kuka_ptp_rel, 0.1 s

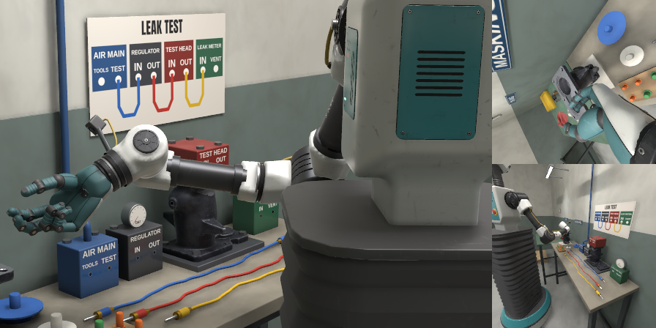R joints 5 34 94 -106 44 -78, 539 -209 1066, 63 77 11, 44 -23 -87, 32, tips 15 24 124, 24 70 126, 6 71 125, -10 40 66, -22 39 60. Torso joints 451. Base. Camera 230 1004 1411, -3 -97 -22, -100 3 1

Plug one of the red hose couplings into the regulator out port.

PTP_REL {A1 -1.55, A2 -0.80, A3 -0.37, A4 2.51, A5 -3.06, A6 3.63}
GRIP(32.2)
